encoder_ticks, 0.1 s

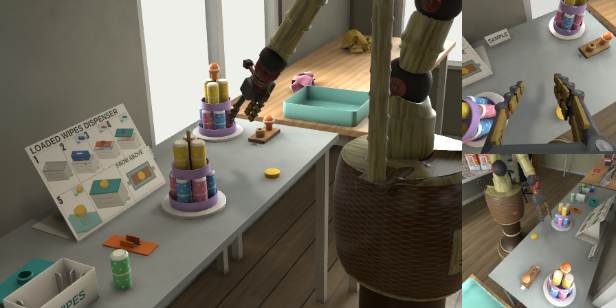R joints -11 -19 70 93 79 -10 115, 601 61 222, 62 -5 -78, -11 -99 -2, 62. Torso joints 282. Camera -828 1301 901, 71 -59 -39, -65 -75 -5
1927,1837,2840,3110,2950,1937,3354,62,282

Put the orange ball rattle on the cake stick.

1986,1869,2866,3047,2936,1934,3360,62,282
